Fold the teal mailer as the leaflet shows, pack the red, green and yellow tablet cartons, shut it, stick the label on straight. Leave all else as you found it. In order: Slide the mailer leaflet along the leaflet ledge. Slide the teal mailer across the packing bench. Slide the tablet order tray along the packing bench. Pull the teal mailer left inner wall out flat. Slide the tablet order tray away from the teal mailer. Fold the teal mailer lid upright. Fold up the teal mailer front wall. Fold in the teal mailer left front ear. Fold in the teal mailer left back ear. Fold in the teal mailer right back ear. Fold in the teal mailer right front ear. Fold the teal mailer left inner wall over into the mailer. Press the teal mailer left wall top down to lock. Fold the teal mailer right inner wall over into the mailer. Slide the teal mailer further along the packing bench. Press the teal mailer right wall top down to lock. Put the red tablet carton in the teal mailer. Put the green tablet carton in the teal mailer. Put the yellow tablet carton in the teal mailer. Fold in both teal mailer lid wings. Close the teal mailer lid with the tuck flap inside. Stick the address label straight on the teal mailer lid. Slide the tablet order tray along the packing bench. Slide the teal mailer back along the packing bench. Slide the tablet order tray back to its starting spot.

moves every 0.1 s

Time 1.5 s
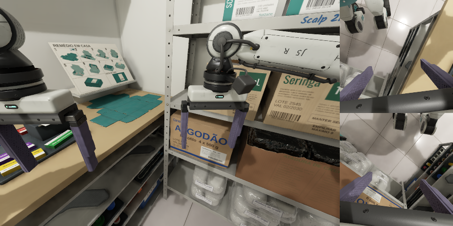C527 R527565323500600500400500499128e590510284 L438561300500600500400500499128e380505254 E499527

hold
R500498500 L500498500
R500494500e500494500 L500494500e500494500
R500489500e500488500 L500489500e500488500
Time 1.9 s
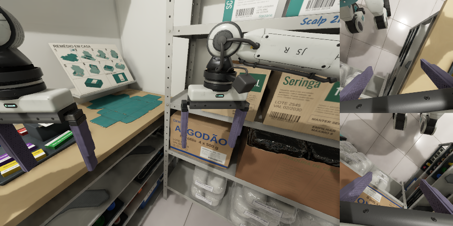C527 R527564323500600500400500499128e590511284 L438560300500600500400500499128e380506254 E499527

R500484500e500483500 L500484500e500483500
R500479500e500480500 L500479500e500480500
R500474500e499477500 L500474500e501477500
R500475500e499478500 L500475500e501478500
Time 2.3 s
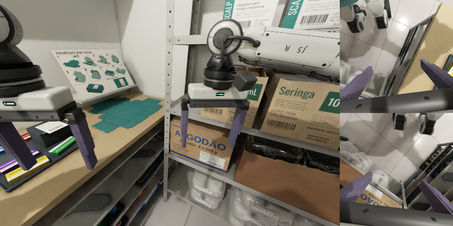C527 R527563323500600500400500499128e590511284 L438559300500600500400500499128e380506254 E499527

R500479500e500480500 L500478500e500480500
R500480500e500480500 L500480500e500480500
R500480500e500479500 L500480500e500480500
R500481500e500480500 L500481500e500480500
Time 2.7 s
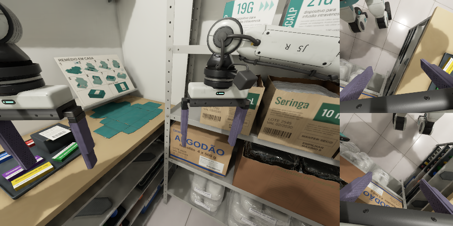C527 R527563323500600500400500499128e590510284 L438559300500600500400500499128e380506254 E499527

R500481500e500480500 L500481500e500480500
R500480500e500480500 L500480500e500480500
R500480500e500480500 L500480500e500480500
R500481500e500481500 L500481500e500480500
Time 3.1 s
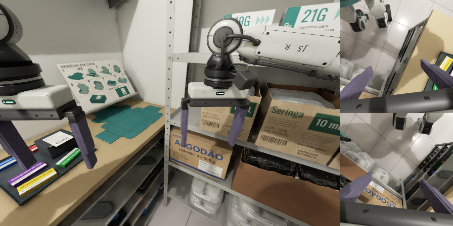C527 R527563323500600500400500499128e590510284 L438559300500600500400500499128e380506254 E499527

R500481500e500481500 L500481500e500480500
R500481500e500481500 L500481500e500481500
R500481500e500481500 L500481500e500481500
R500481500e500481500 L500481500e500481500
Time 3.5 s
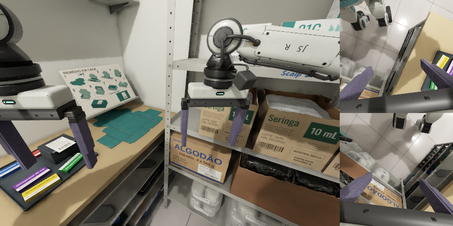C527 R527563323500600500400500499128e590510284 L438559300500600500400500499128e380506254 E499527

R500481500e500481500 L500481500e500481500
R500481500e500481500 L500482500e500481500
R500483500e501481500 L500483500e499482500
R500487500e502483501 L500487500e498483500
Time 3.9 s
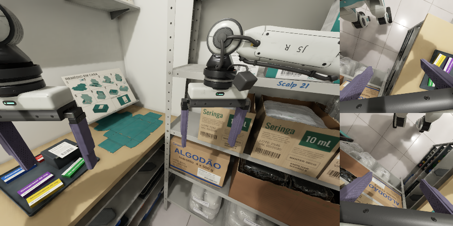C527 R527564323500600500400500499128e590510284 L438560300500600500400500499128e380506254 E499527

R500493500e501489501 L500492500e499489500
hold
L500500500
hold
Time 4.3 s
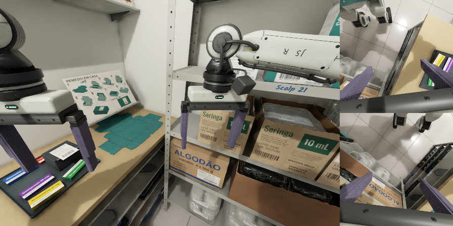C527 R527565323500600500400500499128e590510284 L438561300500600500400500499128e380506254 E499527

hold
hold
B500500502
B500500510
B500500523
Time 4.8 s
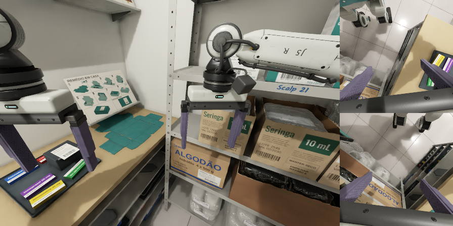C527 R527565323500600500400500499128e590510284 L438561300500600500400500499128e380506254 E499527

B500500536
L498500500 B500500548
R499499500 B500500558
L499500499 B500500565
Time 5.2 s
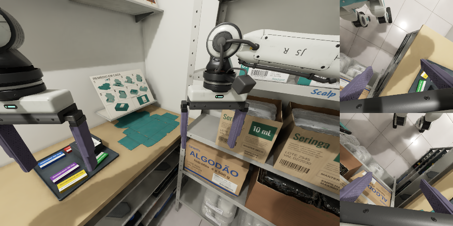C527 R527565323500600500400500499128e590510284 L438561300500600500400500499128e380506254 E499527

R499500500 B500500570
R499500500 B500500573
B500500574
B500500571
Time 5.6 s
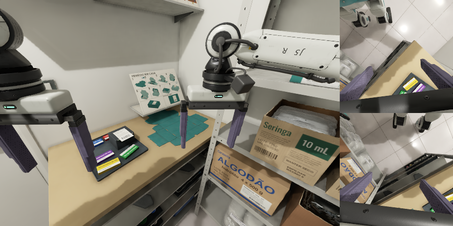C527 R526565323500600500400500499128e590510285 L438561300500600500400500499128e380506253 E499527

B500500566
B500500559
B500500550
R501500500 B500500538
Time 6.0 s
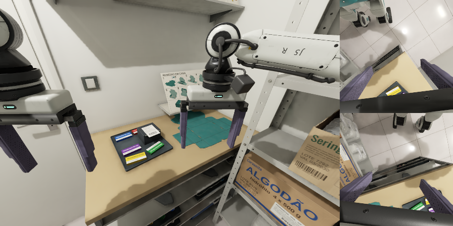C527 R527565323500600500400500499128e590510285 L438561300500600500400500499128e380506254 E499527

B500500525
L501499501 B500500512
R502500500 L502499501 B506500503
B520500499
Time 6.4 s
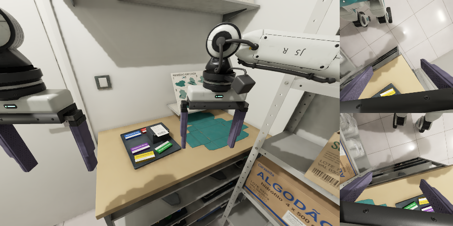C527 R527564323500600500400500499128e590510285 L438560300500600500400500499128e380506254 E499527

B536500499
B546500500
B546500500
B537500500
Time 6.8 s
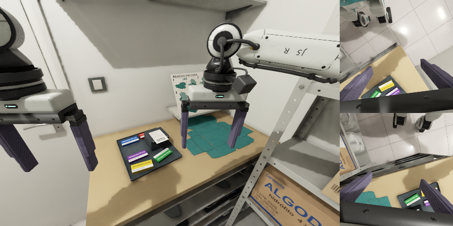C527 R527565323500600500400500499128e590510284 L438561300500600500400500499128e380505253 E499527

B521500500
B507500504
B504500515
B511500530
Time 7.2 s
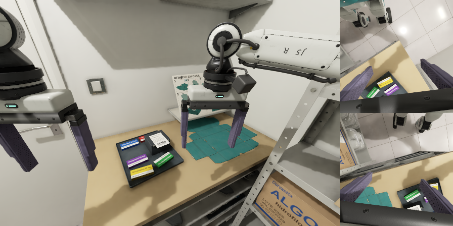C527 R527564323500600500400500499128e590510285 L438560300500600500400500499128e380506255 E499527

R498501502 L498501501 B520501545
B526502557
B530502565
R499499499 B531502569
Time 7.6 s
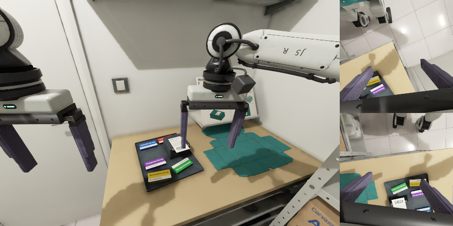C527 R527565323500600500400500499128e590510285 L438561300500600500400500499128e380506254 E499527

L500500500 B531501569
B529501565
B526501557
B520501545
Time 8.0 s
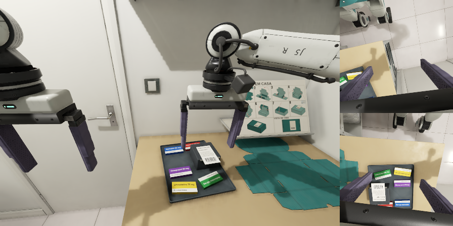C527 R527565323500600500400500499128e590510284 L438561300500600500400500499128e380506253 E499527

B513501530
L501499499 B506501515
R502499498 L502499500
hold
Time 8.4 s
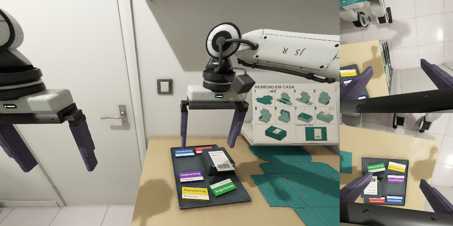C527 R527565323500600500400500499128e590510284 L438561300500600500400500499128e380506254 E499527

R501500500 L501500500
hold
hold
hold
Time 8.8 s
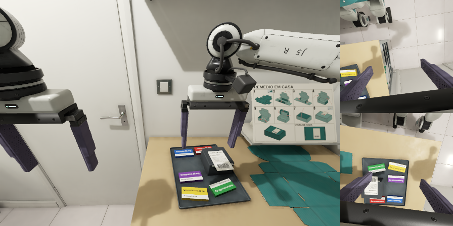C527 R527565323500600500400500499128e590510284 L438561300500600500400500499128e380506254 E499527

hold
E496512
E489538
E481568
E475587
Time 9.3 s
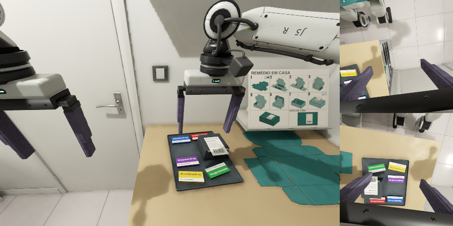C535 R523561325500600500400500495128e588507289 L435558298500600500400500495128e379502250 E497534

E476584
E483559
hold
hold
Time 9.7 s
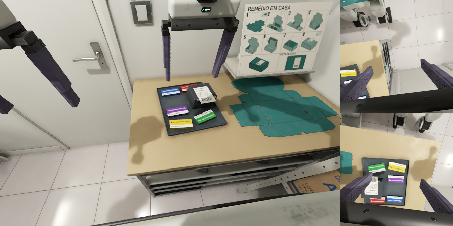C551 R515555330500600500401500487128e582500299 L430551296500600500401500486128e378496243 E492551

hold
hold
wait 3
L500500502
L501500510501500501500
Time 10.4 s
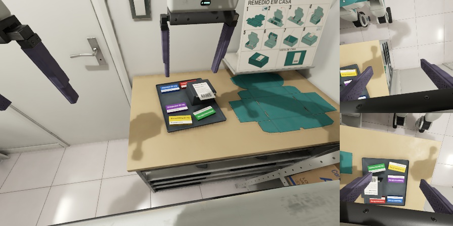C552 R514555330500600500401500486128e582500300 L429551296500600500401500486128e378496243 E492552

L502499521503500502500e507499514
L504499533505500503500e511500522
L508500544506500504500e516501529
L513502553508500505500e521503536
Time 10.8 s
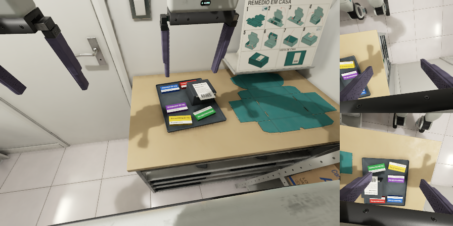C552 R515555330500600500401500486128e582500300 L431550310496600506401497486128e383495253 E492552

L518505560509500504500e526508542
L524509564509500503500e530514545
L531516566509501502500e535522547
L538523564508501501500e539529546
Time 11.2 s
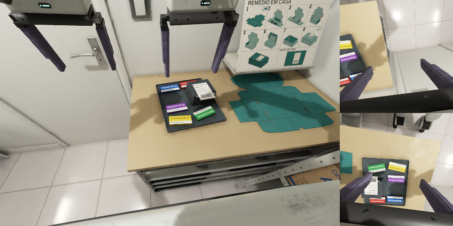C552 R514555330500600500401500486128e582500300 L442555337491598517401493486128e396501272 E492552

L543530559507500499500e542535543
L545537551506499498500e542541537
L545543542504498498500e544544531
L544548532502498497500e543546524
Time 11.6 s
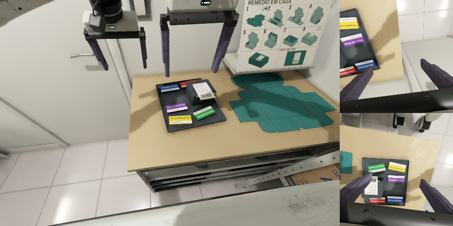C552 R514555330500600500401500486128e582500300 L461570359492597523401496484128e416518289 E492552

L541550522500498497500e542544517
Re501502500 L536550513499497497500e537540510
L531546506498497497500e531534505
L525539500497498498500e527528502
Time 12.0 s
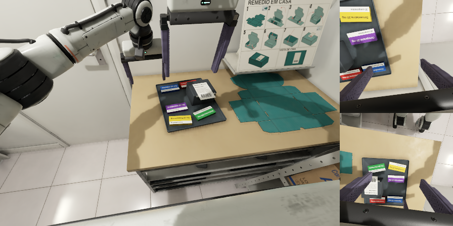C552 R514555330500600500401500486128e582500300 L477592366496598520402500480128e433536294 E492552

L519531497498498499500e519522500
L512520497499499500500e511514499
L505509499
hold
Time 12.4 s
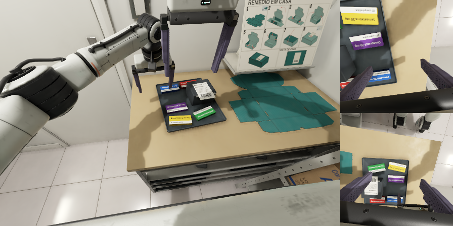C552 R514555330500600500401500486128e582500300 L482601365496598517402500478128e439542294 E492552

L500500500500500499500
L500500500
hold
hold
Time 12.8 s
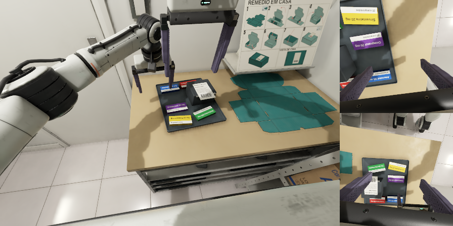C552 R514555330500600500401500486128e582500300 L482601365497598517402500478128e439542294 E492552

R499501501500501501500
R498502504499503503500
R498503507498504506500
R497503510498506508500
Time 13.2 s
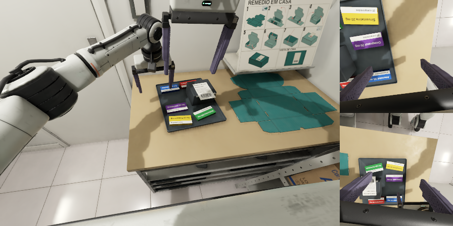C552 R514556332494600498401494491128e584502300 L482601365497598517402500478128e439542294 E492552

R497505514498509510500e511515503
R497506518497511512500e514520503
R499507521497513514500e516523502
R502508526496516515500e519525500
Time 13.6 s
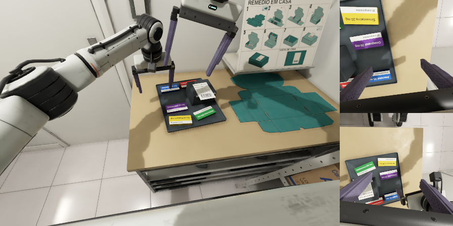C552 R513558340474597497404475510128e589510301 L482601365497598517402500478128e439542294 E492552

R506510533496520517500e521526498
R508515537497524517500e524524494
R508519536498525515500e522518492
R508519534499524514500e520512491
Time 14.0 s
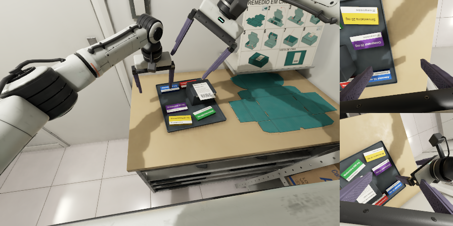C552 R516565356452588506422455543128e598520299 L482601365497598517402500478128e439542294 E492552

R509520533499524513500e519507489
R513521533498525513500e519507488
R519521535498527514500e520510487
R526522535499529515500e522509484
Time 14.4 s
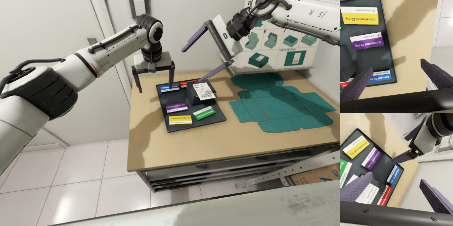C552 R523575371441577525455443569128e606524295 L482601365497598517402500478128e439542294 E492552

R532523535499530515500e521507483
R537522535499530516500e519508484
R538518533499530518500e518510484
R528507530500529523500e514509487
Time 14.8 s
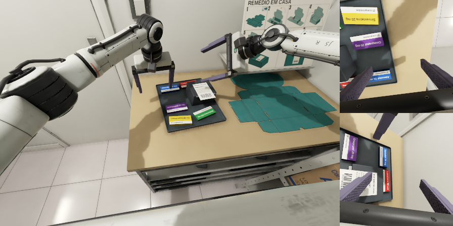C552 R538583385439561551506440580128e615528288 L482601365497598517402500478128e439542294 E492552

R513490529500527529500e509509491
R507479531500527533500e505510495
R515478533499529533500
R529484532498532532500
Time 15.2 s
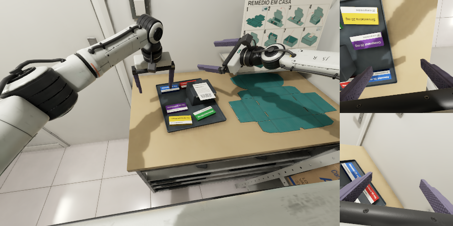C552 R545576399444533576565459565128e618532285 L482601365497598517402500478128e439542294 E492552

R543493529497534530500e503508497
R555503523496535527500
R566515516495536525500
R572525506494537523500
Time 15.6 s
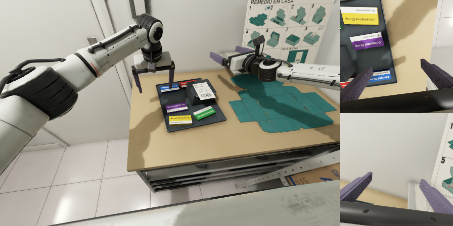C552 R570579408481523595598497521128e619535284 L482601365497598517402500478128e439542294 E492552

R576535495492538520500
R576540484491539516500
R574546471490538513500
R570548460489537511500
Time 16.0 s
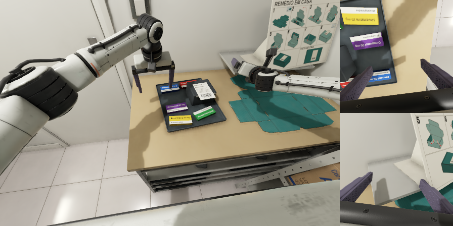C552 R601591401528532591592518466126e621539283 L483601365497598517402501478128e440542295 E492552

R568559449486537511500
R571562447484538510500
R505502506499500501500 B500500500
R504501505499499499496
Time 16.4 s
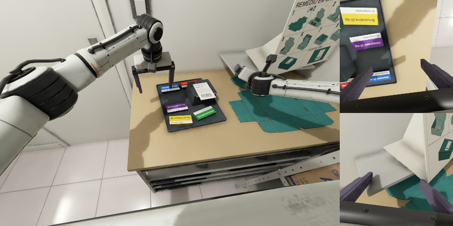C552 R602597395534537586588520457127e620540282 L482601365497598517402500478128e439542294 E492552

hold
hold
hold
hold
E495498
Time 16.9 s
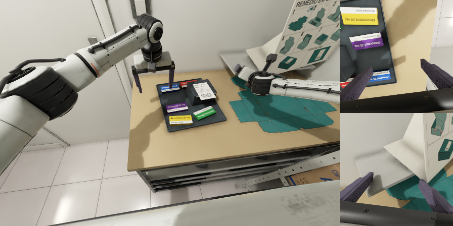C552 R603597395534538586588520457122e620540282 L482601365497598517402500478128e439542294 E492552

E474490
E443477
E410464
E389456
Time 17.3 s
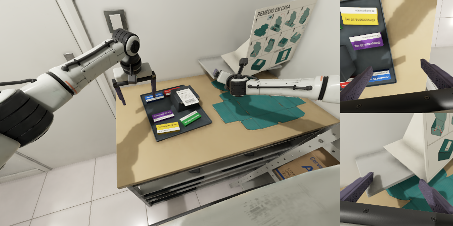C548 R568599411516538591595520475122e608541304 L456603358493598516409500459128e428544280 E481547

R502501505 E385454
E400460
E430472
hold
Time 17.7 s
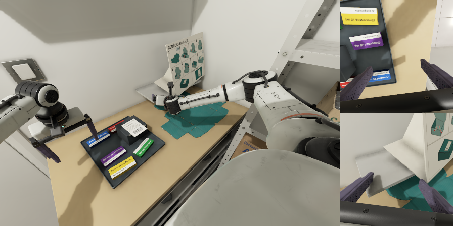C537 R483603421476538589596520518122e565545342 L405607325487598512435500424128e413548242 E455537

hold
hold
hold
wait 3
R499500505
